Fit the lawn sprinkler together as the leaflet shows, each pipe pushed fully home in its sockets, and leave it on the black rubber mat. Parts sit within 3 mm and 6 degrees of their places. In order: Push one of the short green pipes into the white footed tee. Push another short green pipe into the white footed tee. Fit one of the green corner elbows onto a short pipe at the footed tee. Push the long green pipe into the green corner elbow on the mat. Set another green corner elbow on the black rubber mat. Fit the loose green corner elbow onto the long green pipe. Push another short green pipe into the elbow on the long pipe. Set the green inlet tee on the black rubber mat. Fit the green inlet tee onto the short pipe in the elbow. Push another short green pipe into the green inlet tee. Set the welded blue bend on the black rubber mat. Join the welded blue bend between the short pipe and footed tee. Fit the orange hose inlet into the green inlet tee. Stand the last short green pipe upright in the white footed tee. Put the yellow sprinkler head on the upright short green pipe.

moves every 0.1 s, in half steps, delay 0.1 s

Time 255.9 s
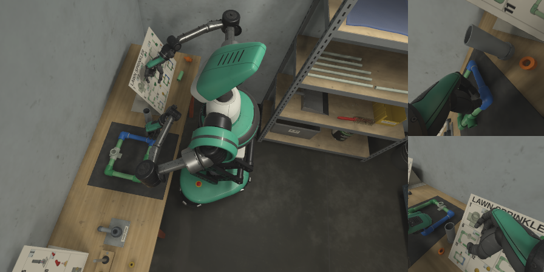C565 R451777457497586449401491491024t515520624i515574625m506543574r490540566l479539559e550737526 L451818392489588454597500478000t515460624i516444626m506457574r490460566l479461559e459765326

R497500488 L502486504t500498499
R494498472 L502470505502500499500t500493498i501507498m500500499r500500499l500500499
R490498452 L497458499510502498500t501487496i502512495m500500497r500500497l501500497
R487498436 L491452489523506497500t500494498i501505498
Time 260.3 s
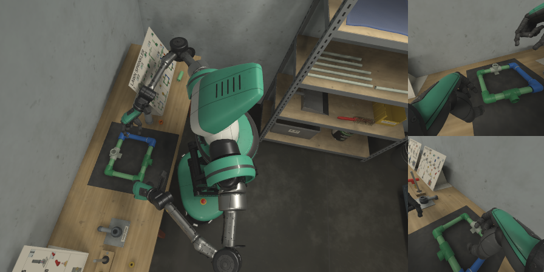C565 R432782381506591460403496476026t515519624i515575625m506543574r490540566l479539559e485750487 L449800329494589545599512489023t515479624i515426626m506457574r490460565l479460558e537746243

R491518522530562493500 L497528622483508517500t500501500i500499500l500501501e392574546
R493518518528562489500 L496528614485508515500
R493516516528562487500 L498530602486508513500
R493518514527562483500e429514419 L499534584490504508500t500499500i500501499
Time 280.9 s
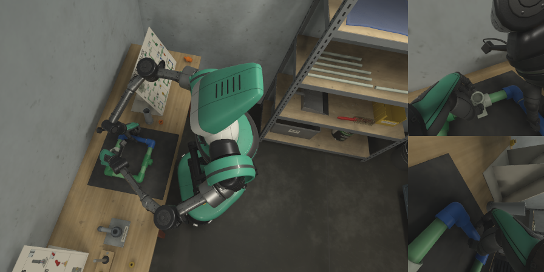C565 R428826394541585466521527594010t517529624i516564625m506545563r490543556l478542551e451745448 L402820371504588547597507478016t515474624i515430625m507455562r490458556l478459551e482765282

R498500488
hold
R500498498
hold
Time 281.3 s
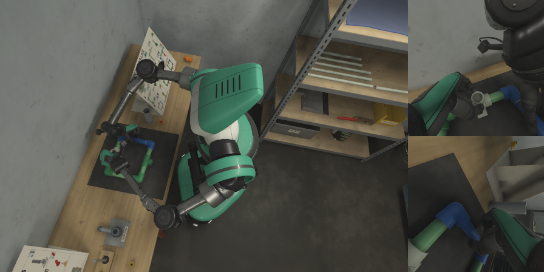C565 R427826392542584466519528594010t517529624i516564625m506545563r490543556l478542551e450745446 L402820371504588547597507479016t515474624i515430625m507455562r490458556l478459551e483766282

hold
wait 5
R500500498
Rt500512497
R500498498498498500500 L500502500
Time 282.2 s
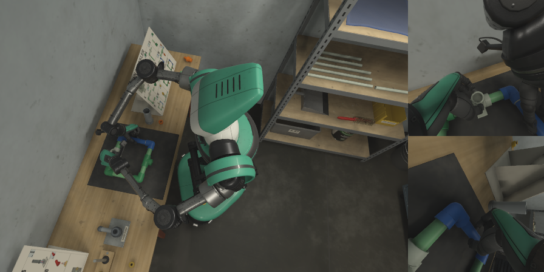C565 R427826392542584466519528594010t516529624i516564625m506545563r490543556l478542551e450745446 L402820371504588547597507479016t515474624i515430625m507455562r490458556l478459551e483766282

hold
R500498500500500500500
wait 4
Rt500506499i501494499 Lt500494499i501506499
Rt500501500i500499500 Lt501500500i500501500
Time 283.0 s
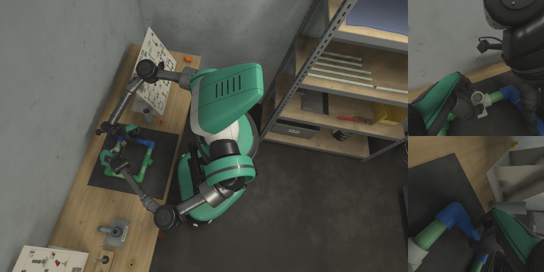C565 R427826392542584466519528594010t516529624i516564625m506545563r490543556l478542551e450745446 L402820371504588547597507479016t515474624i515430625m507455562r490458556l478459551e483766283

Rt500499500i500501500 Lt500501500i500499500
Rt500498500i500501500 Lt500501500i500498500
Rt500498500i500502500 Lt500502500i500498500
Rt500497500i500502500 Lt500503500i500498500
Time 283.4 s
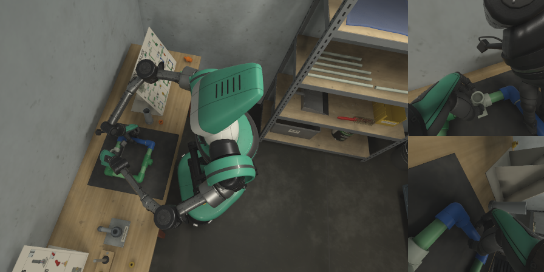C565 R427826392542584466519528594013t516527624i516566626m506545563r490543556l478542551e450745446 L402821371504588547597507479019t515475624i515428625m507455562r490458556l478459551e483766283

Rt500496500i500504500m500499504r500500503l500499503 Lt500506500i500496500m500501504r500500503l500501502
Rt499496500m500500506r500499503 Li500498500m500502507r500501504l500502505
Ri499503500m500500506r500498507l501498506 Li500499500m500501508r500503504
Rm500500506r500500504 Lm500500506r500501505
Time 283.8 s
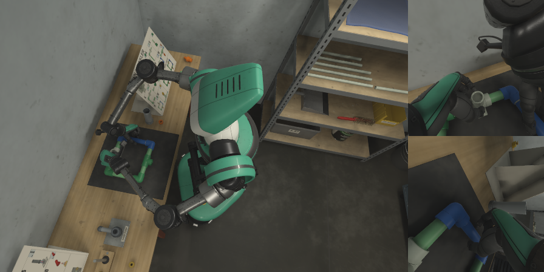C565 R427826392542584466519528594019t516523624i516570626m506544567r490542558l478541553e450745446 L402821371504588547597507479025t515481624i515425625m507456566r490458559l478460554e483766283

Rm500500502r500500504l500500503 Lt500501500m500500505r500501504l501500502
Rm500500502l500500502 Lr500500504
R500492502t500498500i500502500m500500502r500500502 L500492494t500503500i500497500l500500502
R496476506r500500502 L497480484r500500502l500500502
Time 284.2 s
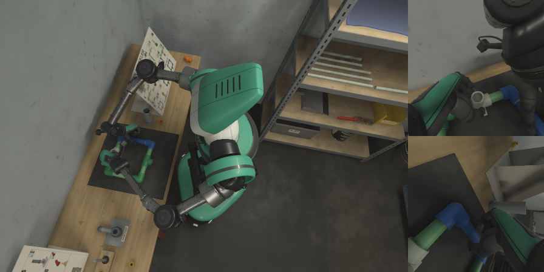C565 R427826392542584466519528594021t515522624i515571626m506544571r490541564l478540558e450745446 L402821371504588547597507479026t515482624i515425625m507457573r490460564l479461557e483766283

R492454512500498500500t500498500m500500502l501500501 L501466468
R491432514500492502500r500499501 L508454450500498500500
R490410512500484504500t500496500i500504500e505452518 L523446431502494502500
R490390510502478506500t500495500i500505500e504432512 L545444414502490502500e555470416
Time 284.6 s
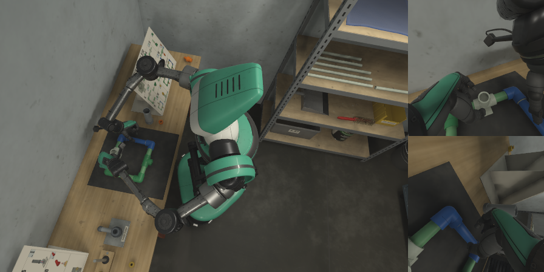C565 R426817394542584467516529594024t515520624i515574626m507544574r490541565l479539559e451741448 L402814365504588547598507479030t515484624i515422625m507457574r490460566l478461559e485763277

R494378506502474508500e508408504 L565446406502490500500e573468407
R498376502500470510500e514398497 L574450403502488500500e587470411
R500378500500468510500e518406497 L577458409502488500500e593472420
R500380498500466508500e524414495 L573464417502490500500e594470434
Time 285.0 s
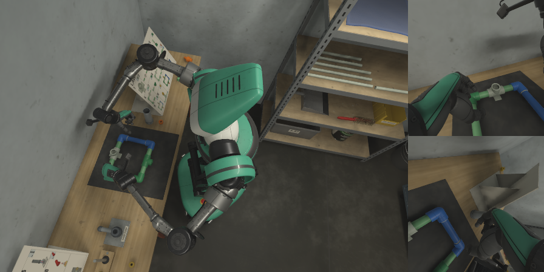C565 R424793396542587475497528596031t515516624i515578626m507544574r490540566l479539559e452724450 L414803346499587549599508488030t515484624i515422625m507457574r490460566l479461559e499757259

R500384498500464508500e528420495 L563468428502494500500e586470449
R502384498498464510500e534420497 L552474440502496500500e573470461
R506390508498462510500e540434512 L538482455
R511396524496462510500e549442528 L527486469
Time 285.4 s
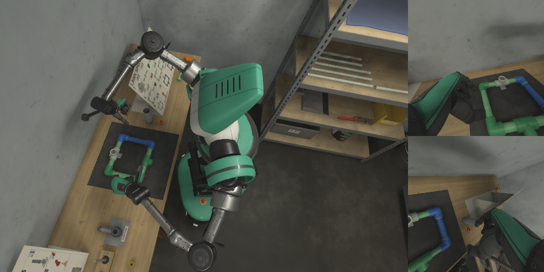C565 R424768396541590486471528592031t515516624i515578626m507544574r490540566l479539559e459706450 L427797330495586550599509494030t515484624i515422625m507457574r490460566l479461559e517751247

R520418549494460510500e558460556 L515490483
R531452575494460510500e563492586 L508496494
R538488593494460508500e566528608
R538514597492460508500e564562612
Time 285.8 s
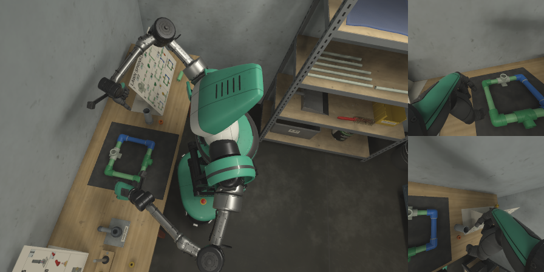C565 R428751406536593494443527578031t515515624i515578626m507544574r490540566l479539559e470698462 L431794326495586550599509494030t515484624i515422625m507457574r490460566l479461559e523748245

R538530593492458508500e568588610
R539536591492458508500
R539536589492458506500
R539536589490456506500
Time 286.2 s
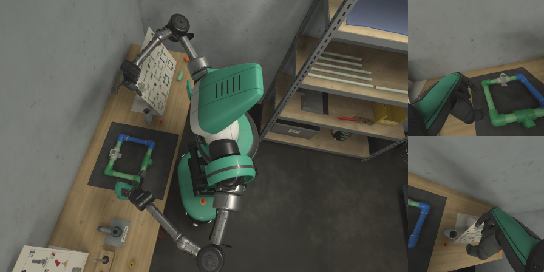C565 R436756426531595499421526556031t515515624i515578626m507544574r490540566l479539559e485715485 L431795326495586550599509494030t515484624i515422625m507457574r490460566l479461559e523748245

R539536591490456504500
R539536591488458504500e615634524
R537536591488458504500e628610507
R539538593488458502500e628584491
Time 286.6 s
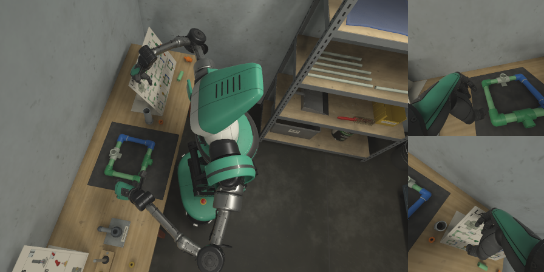C565 R444764445526597500407525526031t515515624i515578626m507544574r490540566l479539559e507745496 L431795326495586550599509494030t515484624i515422625m507457574r490460566l479461559e523748245

R537536593488456502500
R538536595488456500500
R537538593488458500500
R537538593488458498500e563520478
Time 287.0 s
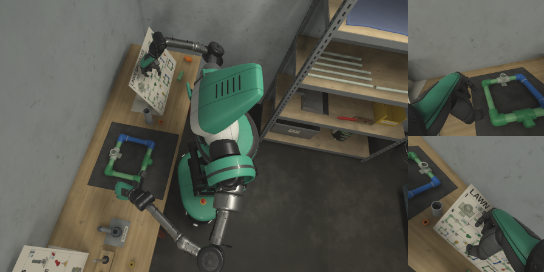C565 R452772464524597499403524494031t515515624i515578626m507544574r490540566l479539559e531761492 L431795326495586550599509494030t515484624i515422625m507457574r490460566l479461559e523748245

R538538593490458498500e547504484
R538536595490458498500e534494491
R538536595490458498500e524472501
R538538597490460496500e514466507
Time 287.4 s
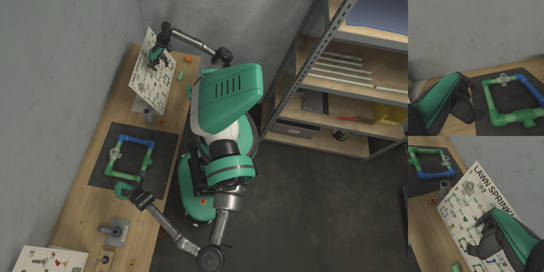C565 R460780484526597498410523464031t515515624i515578626m507544574r490540566l479539559e542764488 L431795326495586550599509494030t515484624i515422625m507457574r490460566l479461559e523748245

R538540597490460494500e499460514
R538538597490462494500e493454516
R538538599492464494500e481454519
R540540601494464494500e467454521
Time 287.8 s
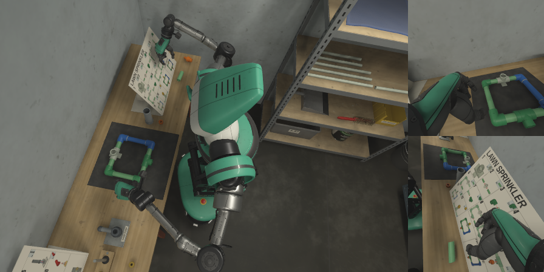C565 R468788505529596498424522438031t515515624i515578626m507544574r490540566l479539559e543755491 L431795326495586550599509494030t515484624i515422625m507457574r490460566l479461559e523748245

R542542600494466494500e455460522
R542546603496468494500
R544552594496470494500
R543556582498474494500
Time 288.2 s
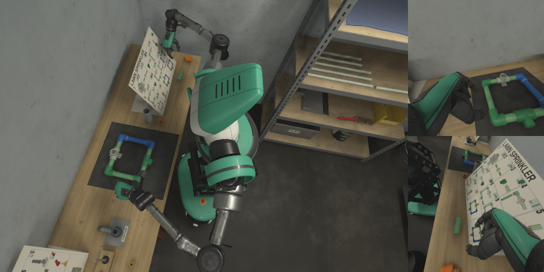C565 R476797526533594500442521421031t515515624i515578626m507544574r490540566l479539559e534747495 L431795326495586550599509494030t515484624i515422625m507457574r490460566l479461559e523749245

R540556565500480494500
R536554545500486496500
R527546527500490498500
R519534517
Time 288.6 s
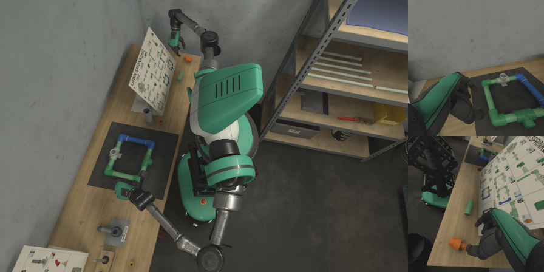C565 R485809540536593503455520413031t515515624i515578626m507544574r490540566l479539559e522746496 L431795326495586550599509494030t515484624i515422625m507457574r490460566l479461559e523749245

R510520510
R506508504
R502502500
hold
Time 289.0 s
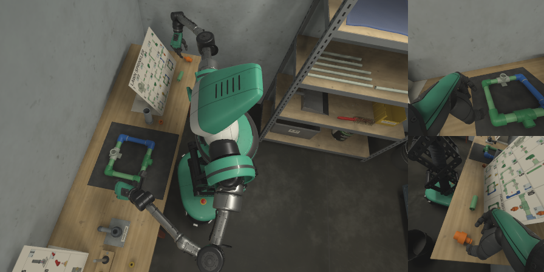C565 R488814543537593504457520412031t515515624i515578626m507544574r490540566l479539559e519747496 L431795326495586550599509494030t515484624i515422625m507457574r490460566l479461559e523749245

hold
hold
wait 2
R506518502
R512536502
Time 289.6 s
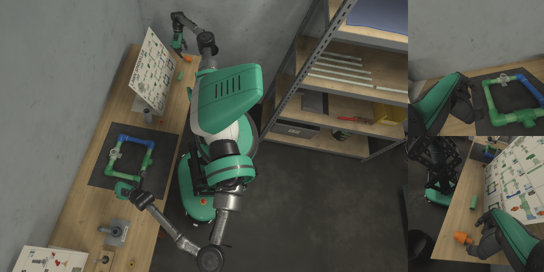C565 R488814543537593504457521412031t515515624i515578626m507544574r490540566l479539559e519747496 L431795326495586550599509494030t515484624i515422625m507457574r490460566l479461559e523749245

R516544501
R520542499
R522536499
R520528497t500503500i500496500
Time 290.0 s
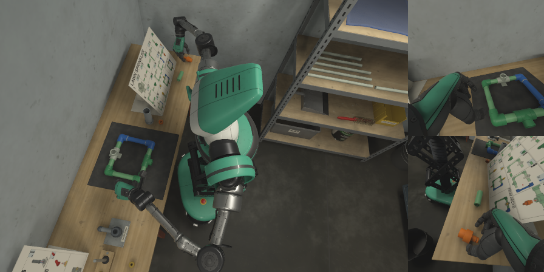C565 R492823543537593504457521412031t515515624i515578626m507544574r490540566l479539559e518749496 L431795326495586550599509494030t515484624i515422625m507457574r490460566l479461559e523749245

R512518498t500506499i500495499
R508510500t500503500i500498500
Rt500504500i500495500
Rt500503500
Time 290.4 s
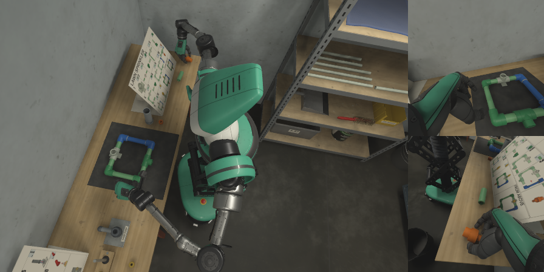C565 R494827543537593504457521412025t515520624i515575625m507544574r490540566l479539559e519751496 L431795326495586550599509494030t515484624i515422625m507457574r490460566l479461559e523749245

Rt500504500i500494500
Rt500504500i500495500
Ri500494500
Ri500496499
